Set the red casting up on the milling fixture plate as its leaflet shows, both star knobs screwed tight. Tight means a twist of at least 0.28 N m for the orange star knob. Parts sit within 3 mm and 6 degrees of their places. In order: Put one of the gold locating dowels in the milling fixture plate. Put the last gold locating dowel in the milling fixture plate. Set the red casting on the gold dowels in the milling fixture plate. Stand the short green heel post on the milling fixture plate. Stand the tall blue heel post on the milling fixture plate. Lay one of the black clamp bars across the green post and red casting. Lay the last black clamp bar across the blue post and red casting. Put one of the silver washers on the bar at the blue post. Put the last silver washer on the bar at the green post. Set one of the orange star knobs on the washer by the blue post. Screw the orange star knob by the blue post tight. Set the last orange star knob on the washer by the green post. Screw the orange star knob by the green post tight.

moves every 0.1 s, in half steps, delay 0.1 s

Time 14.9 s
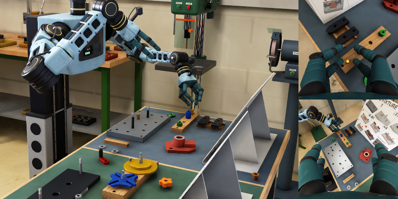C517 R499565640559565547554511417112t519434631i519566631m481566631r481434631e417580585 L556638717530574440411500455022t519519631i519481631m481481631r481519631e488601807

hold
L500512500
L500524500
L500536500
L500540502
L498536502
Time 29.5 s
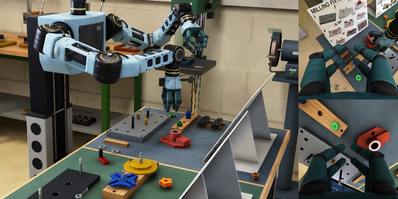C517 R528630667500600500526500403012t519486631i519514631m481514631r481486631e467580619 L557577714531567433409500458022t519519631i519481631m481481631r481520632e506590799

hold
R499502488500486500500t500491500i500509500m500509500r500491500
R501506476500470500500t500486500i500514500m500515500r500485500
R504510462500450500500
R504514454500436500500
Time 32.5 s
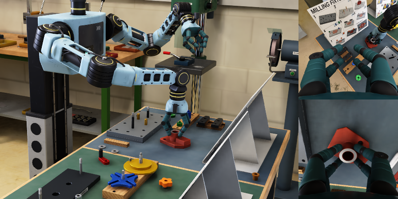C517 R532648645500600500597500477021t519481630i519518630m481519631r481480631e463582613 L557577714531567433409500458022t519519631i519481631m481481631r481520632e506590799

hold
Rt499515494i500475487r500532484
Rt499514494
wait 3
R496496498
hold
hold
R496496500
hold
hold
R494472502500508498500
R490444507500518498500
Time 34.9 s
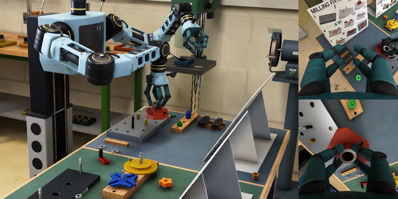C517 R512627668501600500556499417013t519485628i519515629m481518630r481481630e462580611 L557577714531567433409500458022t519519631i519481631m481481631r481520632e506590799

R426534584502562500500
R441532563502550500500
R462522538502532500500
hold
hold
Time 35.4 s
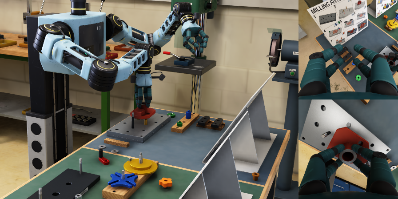C517 R498633684501600500518500402013t519485628i519514629m481518630r481481630e463587616 L557577714531567433409500458022t519519631i519481631m481481631r481520632e506590799

Ri501466478m501460473r501541472
hold
hold
R496500498498498502500
R496506498498498504500
R496512498
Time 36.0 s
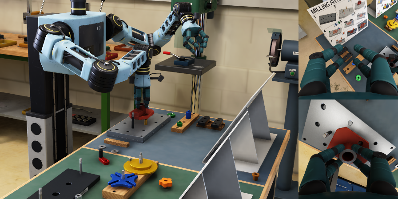C517 R497634685500600500516500401013t519485628i519514629m481518630r481481630e463587617 L557577714531567433409500458022t519519631i519481631m481481631r481520632e506590799

R496516498
R496524498
R496530498
R498532498
R498528500
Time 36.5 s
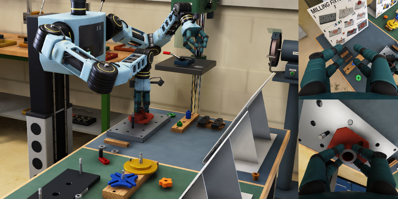C517 R497639685498600499517500401013t519485628i519514629m481518630r481481630e463589617 L557577714531567433409500458022t519519631i519481631m481481631r481520632e506590799

Rt499519491i501466479m501460473r501541472
R496506500i501466479m501460473r501541472
R496500500500500500500i501466479m501460473r501541472
Ri501466478m501460472r501541471
Rt498519491i501466479m501460472r501541472
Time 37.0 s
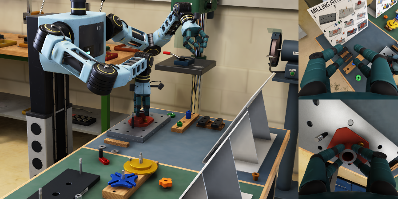C517 R497642685498600499517499401013t520485628i519514629m481518630r481481630e462590618 L557577714531567433409500458022t519519631i519481631m481481631r481520632e506590799

Ri501466478m501460472r501541471
R498496500i501466479m501460473r501541472
Ri501466478m501460472r501541471
Ri501466478m501460472r501541471
Ri502466478m501460472r501541471
R496500498t499512495i501478489m501473486r501528486
Rt500502500i500496499m500495499r500505499
R496502498t500498500i500502500m500502500r500498500
Rt500497500i500504500m500504500r500497500
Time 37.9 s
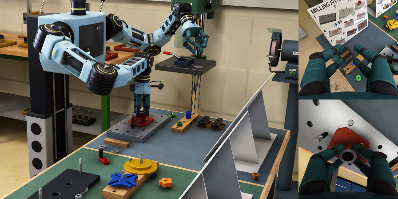C517 R497642685498600499517499401014t520484629i519515629m481518630r481480630e462590618 L557577714531567433409500458022t519519631i519481631m481481631r481520632e506590799

Rt499493500i500508500m500506500r500494500
Rt499490502i500510501m500507500r500494500
Rt499489502i500511501r500494500
Rt499494502i500506501r500498500
R498498500t500498501
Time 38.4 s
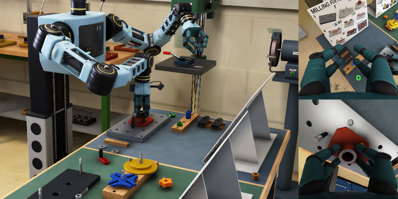C517 R497642685498600499517499401035t519474630i519525630m481526631r481473631e462590618 L557577714531567433409500458022t519519631i519481631m481481631r481520632e506590799

Ri500500501
Rt500501500
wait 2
R498480498502498498500
R498456498506496496500t500503500i500497500m500497501r500503501
R514442497519486487500t500506499i500490498m500492499r500508499
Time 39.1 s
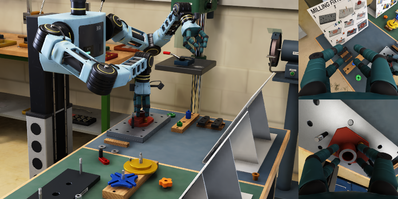C517 R497641685498600500517500401039t519472631i519528631m481528631r481472631e462590618 L557577714531567433409500458022t519519631i519481631m481481631r481520632e506590799

R532442494531474478500t500502500i500498500m500499500r500502500
R556454493540462470500m500499500
R575468490540454464500m500502501
R589482490536452458500
R599492489532450454500
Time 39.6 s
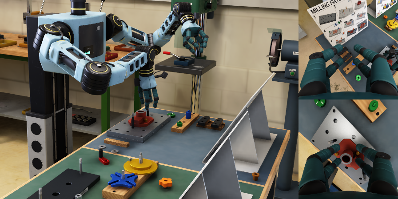C517 R507631684512597522538516409033t519475631i519524631m481525631r481475631e458588610 L557577714531567433409500458022t519519631i519481631m481481631r481520632e506590799

R605500491529450451500
R607510489525450449500
R607524491523450445500
R603536489521452443500
R587544490519460449500
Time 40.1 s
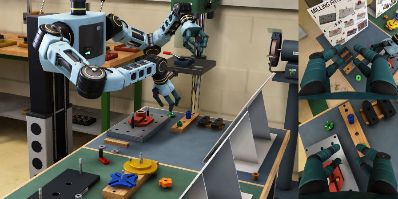C517 R528633684529584546572513431033t519475631i519525631m481525631r481475631e454590608 L557577714531567433409500458022t519519631i519481631m481481631r481520632e506590799

R569542489516470457500
R542532492512482471500
R520520495507490482500
hold
R498502500
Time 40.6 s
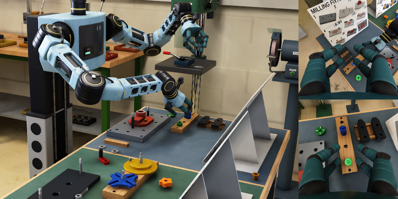C517 R540639683538571559584501446033t519475631i519525631m481525631r481475631e453596610 L557577714531567433409500458022t519519631i519481631m481481631r481520632e506590799

hold
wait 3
R498500502
hold
hold
hold
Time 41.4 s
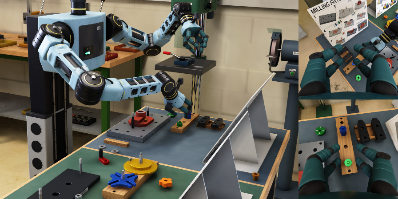C517 R540639683538571560584500446033t519475631i519525631m481525631r481475631e453597611 L557577714531567433409500458022t519519631i519481631m481481631r481520632e506590799

hold
R496512498
R494524498
R494538498
R494542498
R496538498
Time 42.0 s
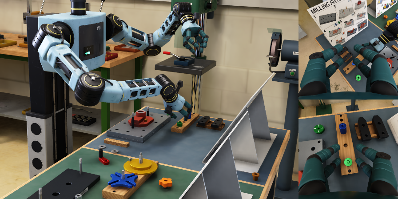C517 R539643683538571560584500446033t519475631i519525631m481525631r481475631e452598611 L557577714531567433409500458022t519519631i519481631m481481631r481520632e506590799

R496528498t500506500i500494500m500493500r500505501
R498516498t500512500i500488500m500487500r500511501
Rt500512500i500488500r500511500
Rt500502500i500496499m500496499r500504499
Rt500505497i500490495m500488495r500512495
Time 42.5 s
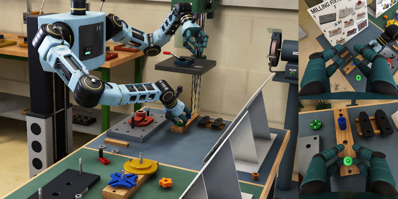C517 R539648683538571560584500446013t519486631i519515631m481517632r481481632e452600612 L557577714531567433409500458022t519519631i519481631m481481631r481520632e506590799

Rt500510494i500482490m500478489r500522490
Rt500516492i500476487m500471485r500528486
R496500500t500512494i500482490r500528486
Rt500508497i500488494m500473486
hold
hold
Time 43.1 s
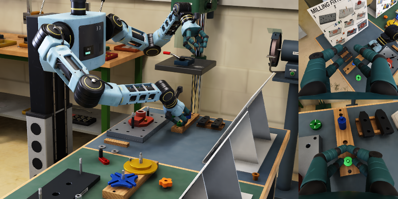C517 R539648683538571560584500446000t519492627i519503625m481516631r481483631e452600612 L557577714531567433409500458022t519519631i519481631m481481631r481520632e506590799

R496492500t500508496
R496484498i500488493
R498474500
R498468500
R498462500
R496458500
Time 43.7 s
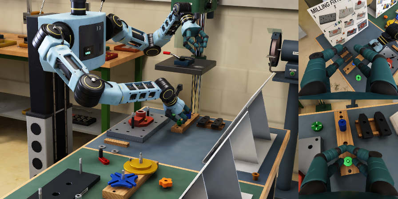C517 R539645683538571560584500446000t519492627i519503626m481516631r481483631e452599612 L557577714531567433409500458022t519519631i519481631m481481631r481520632e506590799

R486450509498498500500
R471446525498494498500
R445452551498490498500
R420464578498486498500
R401480597500482500500
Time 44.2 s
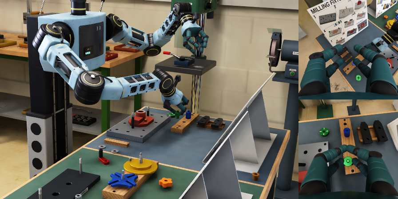C517 R536636686538571560585499448000t519492627i519503626m481516631r481483631e452596609 L557577714531567433409500458022t519519631i519481631m481481631r481520632e506590799

R395492605502480502500
R393508605502478502500
R399520599502480502500
R418538578502482502500
R443548551502486502500
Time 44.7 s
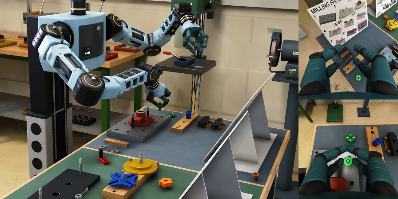C517 R517635706530571564591499459000t519492627i519503626m481516631r481483631e452599611 L557577714531567433409500458022t519519631i519481631m481481631r481520632e506590799

R469538526
hold
R494508502
hold
hold
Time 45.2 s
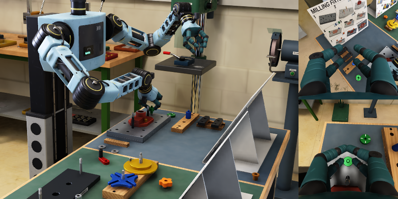C517 R509641712525571566593500464000t519492627i519503626m481516631r481483631e451602614 L557577714531567433409500458022t519519631i519481631m481481631r481520632e506590799

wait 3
R498502500
R500508502500500498500
R500514502
R498520502
R498522500
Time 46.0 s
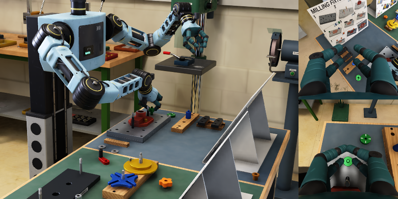C517 R510643713525571566593500464000t519492627i519503626m481516631r481483631e451603614 L557577714531567433409500458022t519519631i519481631m481481631r481520632e506590799

R496522500
hold
hold
hold
hold
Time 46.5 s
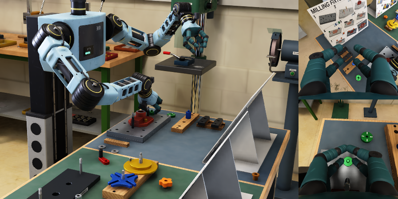C517 R510646713525571566593499465000t519492627i519503626m481516631r481483631e450604615 L557577714531567433409500458022t519519631i519481631m481481631r481520632e506590799

R498500500
Rt500506497i500490494m500475487r500525488
Rt500498500i500501500m500486494r500514494
Rt500487503i500515504m500502499r500499499
Rt500483503i500521505m500509500r500493500
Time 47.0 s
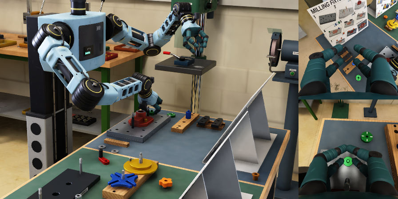C517 R510646713525571566593499465000t519492627i519504626m481516631r481482631e450604615 L557577714531567433409500458022t519519631i519481631m481481631r481520632e506590799

Rt500486503i500519505m500509500r500492501
Rm500509501r500492501
Rm500504501r500496501
Rm500501500r500499500
Rm500499500
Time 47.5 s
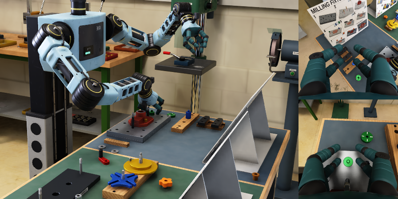C517 R510646713525571566593499464032t519475631i519524631m481526631r481474631e450604615 L557577714531567433409500458022t519519631i519481631m481481631r481520632e506590799

Ri500501500
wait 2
R496470496500502500500 L494526494502504500500t500506500i500494500m500494500r500505500
R497440486500506500500 L491554490504508500500
R496414452498514502500 L485592481506514500500
R496408416496522504500e473464441 L481618479508518502500
R496410384494530504500 L479634475508520502500
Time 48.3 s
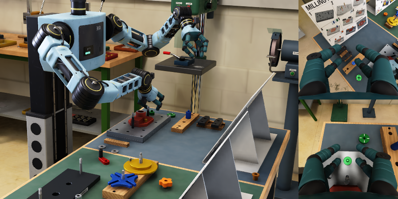C517 R510640711527571565592500462033t519475631i519525631m481525631r481474631e450602612 L556584713529568433408501461032t519525631i519476631m481476632r481524632e504592799

R495414368494532504500 L479642473508522502500
R493416361494534504500 L479644473508522502500e470546492
R495416360496534502500 L479644475508522500500e471546488
R495418360496534502500 L479644475508522502500
R495418360498534500500 L479640477508522500500
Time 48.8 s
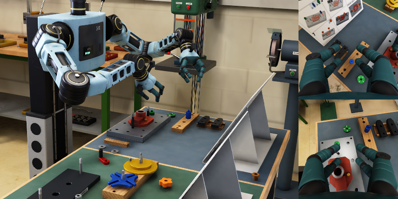C517 R510623686539574555582500443033t519475631i519525631m481525631r481474631e440592597 L553612708518572433403500475034t519525631i519475631m481475631r481525632e497600800

R495418360498534500500 L481622479506518502500
R495418360498534498500 L485596483504514500500
R495418360500534498500 L489560489
R495418360500536498500 L492530496502504500500
R495418360502536496500
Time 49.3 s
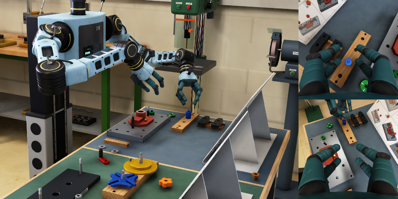C517 R510607658551574544567499426033t519475631i519525631m481525631r481474631e423581586 L550634704509574433401500487034t519525631i519475631m481475631r481525632e494606797

R495418360502536494500
R495418360502534494500
R495418360504534492500
R495418360504534492500
R495420364506532492500
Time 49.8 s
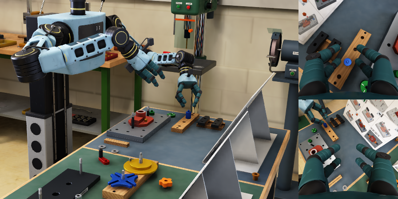C517 R509591630562571532547499412033t519475631i519525631m481525631r481474631e407571583 L549636704508575434401500488034t519525631i519475631m481475631r481525632e494607796

R496430382504528492500
R497444408504522492500
R497464442
R497480472500508496500
hold
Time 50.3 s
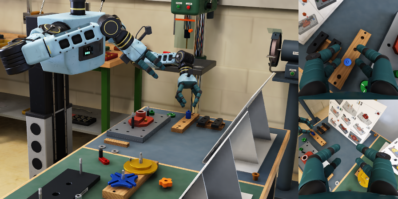C517 R509578608570567523531500405033t519475631i519525631m481525631r481474631e399566583 L549636704508575434401500488034t519525631i519475631m481475631r481525632e494607796

hold
hold
R498500502
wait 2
R500500502 L500498504
L502498504
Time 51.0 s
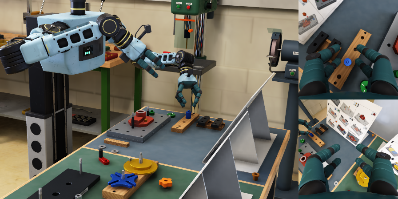C517 R509577606571567522530500405033t519475631i519525631m481525631r481474631e399566583 L549636704508575434401500488034t519525631i519475631m481475631r481525632e494607796

hold
R498500502
hold
hold
L498514502
L498528502
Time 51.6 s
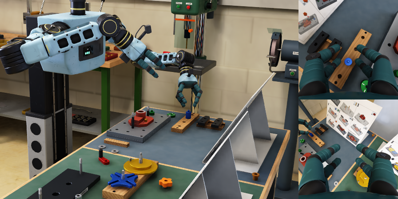C517 R509577606571567522530500405033t519475631i519525631m481525631r481474631e399566583 L550636704508575434401500488034t519525631i519475631m481475631r481525632e494606796

L498544502
L498546502
L498542502
L498534502t500494500i500506500m500507500r500493500
Lt500488500i500513500m500513500r500488500
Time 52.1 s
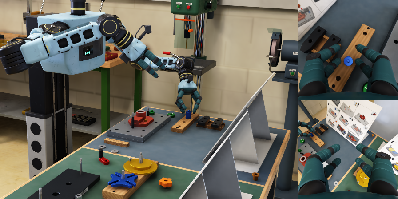C517 R510577606571567522530500405033t519475631i519525631m481525631r481474631e399566583 L550644704508575434401500488034t519525631i519475631m481475631r481524632e493608796

Lt500488500
Lt500495498i500509497m500509497r500491497
Lt500493496i500514493m500517492r500483492
Lt500488493i500521488m500526486r500473486
Lt500487494i500520489m500528485r500472485
